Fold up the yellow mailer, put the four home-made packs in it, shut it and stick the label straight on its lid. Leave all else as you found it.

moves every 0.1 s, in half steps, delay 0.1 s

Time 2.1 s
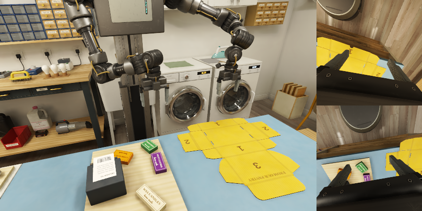C527 R491591429500600500595500532110e424558462 L595597470500600500595500532110e609507524

hold
R500498497
R504494490496496499500
R510486476486488497500
R517478458476480496500
R525466442469474494500
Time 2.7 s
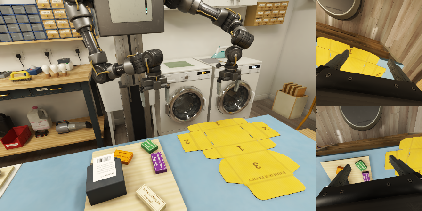C527 R492589426501600493593501537110e423557458 L595597470500600500595500532110e609507524

R530454431462466493500
R536444425456458493500
R545432423449452494500
R550422425445444495500
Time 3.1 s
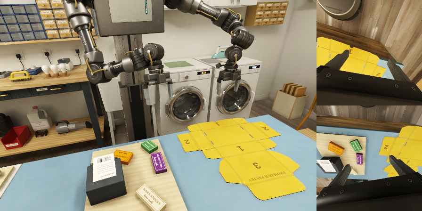C527 R499579411512594467580511559110e421552443 L595597470500600500595500532110e609507524

R553414431442436498500
R550414442441432505500
R546416455439428509500
R538424468439424515500
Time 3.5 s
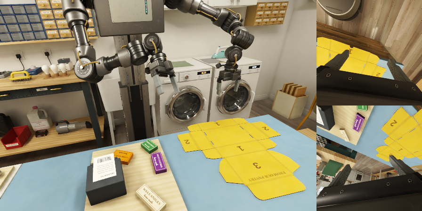C527 R511561398534573441546542578110e417540422 L595597470500600500595500532110e609507524

R524438482443422522500e463414402
R506456489445422532500
R485476490449424539500e453392415
R461494488454428545500e448386425
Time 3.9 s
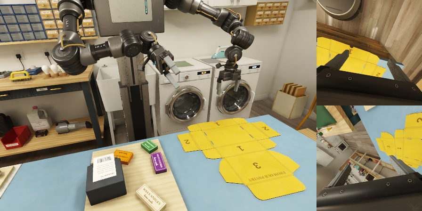C527 R514549394557556440492577564110e409520402 L595597470500600500595500532110e609507524

R435506482460434551500e444382434
R410518474467440558500e444380446
R387522465473448561500e444380460
R366522458478458563500e444382468
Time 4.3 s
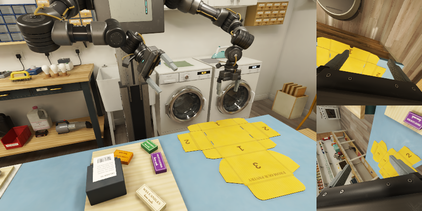C527 R500551389560563451441577525110e397495390 L595597470500600500595500532110e609507524

R353516456484466564500e442386481
R345508456490472561500e444394491
R342500459494480557500e446400497
R345494465497488551500e452410502
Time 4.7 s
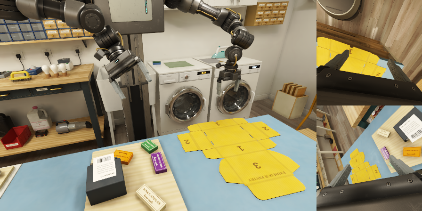C527 R469554380541580455411545499110e384473388 L595598470500600500595500532110e609507524

R355486472500492548500e459420510 L500498500
R367484479502494542500e463434511
R384482485504498535500e467446512
R407482491504500527500e473456512
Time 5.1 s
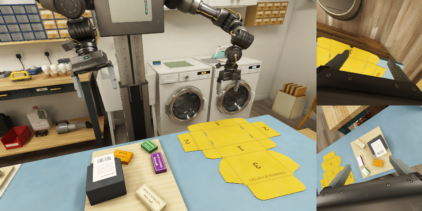C527 R439551374516589456401514492110e375458390 L595597470500600500595500532110e609507524

R428486495503502520500e482468510
R451490498501502516500
R472494500
hold
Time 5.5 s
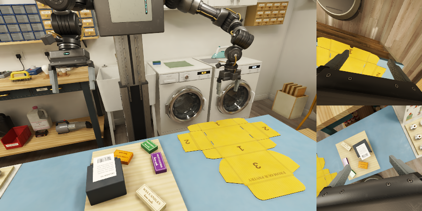C527 R425548373504590457400501493110e371454392 L595597470500600500595500532110e609507524

R499500499501500501500
R500500500
hold
hold
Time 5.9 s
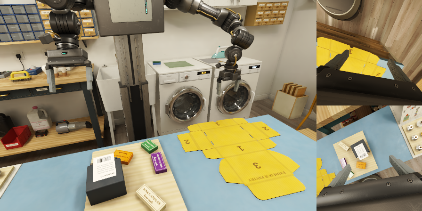C527 R424548373503591458400500493110e371454392 L595597470500600500595500532110e609507524

L499500499500502500500
L493498493499508501500
L485496481497518500500
L475494469494530500500e499502476
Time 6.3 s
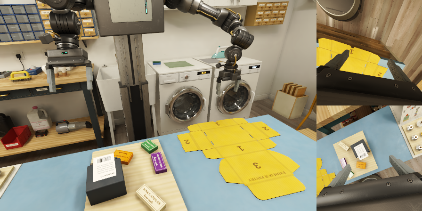C527 R425548373503591458400500493110e371454392 L593597468500600499597501526110e608507523

L465492456493544501500e500498466
L457486444492556500500e498500458
L448482436490568498500e498498452
L440476430487578496500e496492442
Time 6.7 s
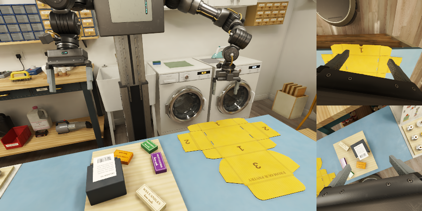C527 R425548373503591458400500493110e372454392 L585594457498600493599501486110e608507514

R500500500 L437470427486586494500e495486435
L434464424486594491500e495480429
L436460426485600487500e494472425
L436454429483606483500e492464424
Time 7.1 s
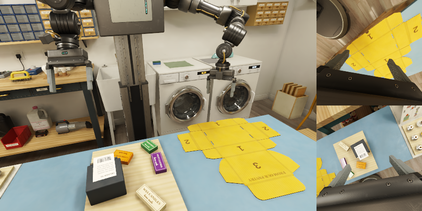C527 R425548373503591458400500493110e372454392 L571587441497599484569490428110e607503500

L441448434485608479500e491454422
L447446443486608474500e488448425
L457446450488604470500e486440429
L465446456488602467500e485432433
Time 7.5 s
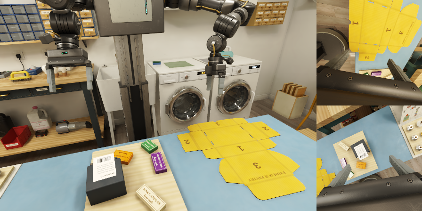C527 R425548373503591458400500493110e372453392 L560576428499597476495476403110e605492484

L475448463490598465500e485430439
L483452472493590465500e483432449
L490454479496580467500e481432457
L497458483497570469500e483436466
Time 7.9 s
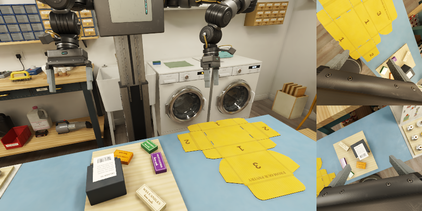C527 R425548373503591458400500493110e372453392 L556566422505595469431481430110e602478473

L502464487499560470500e485444470
L504468490499550473500e485450476
L504476493500538480500e489460483
L506482494500526486500e493472490
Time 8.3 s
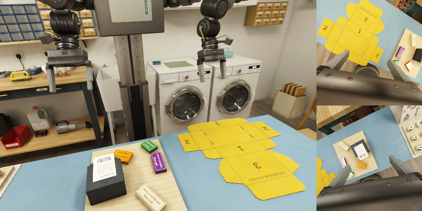C527 R424548373503591458400500493110e372454392 L557559419511593465408496461110e599467468

L504490499500514492500e496484496
L503496500500506497500
hold
L500500500500500500500
